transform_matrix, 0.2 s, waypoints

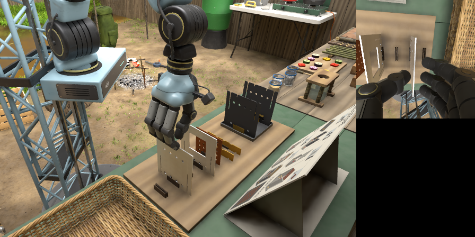R 438 -325 195, -7 -9 -99, -64 -76 11, 17, tips 0 -21 176, 30 20 178, 0 19 178, -30 19 178. Camera 493 -876 610, -6 83 -55, 100 8 1
matrix: 0.764 -0.641 -0.074 0.438 -0.645 -0.759 -0.088 -0.325 0.000 0.115 -0.993 0.195; gripper: 0.017; thumb: 0.000 -0.021 0.176; index: 0.030 0.020 0.178; middle: 0.000 0.019 0.178; ring: -0.030 0.019 0.178

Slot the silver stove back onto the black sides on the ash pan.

matrix: 0.764 -0.641 -0.076 0.438 -0.645 -0.759 -0.091 -0.325 0.001 0.118 -0.993 0.195; thumb: 0.000 -0.020 0.176; index: 0.030 0.019 0.178
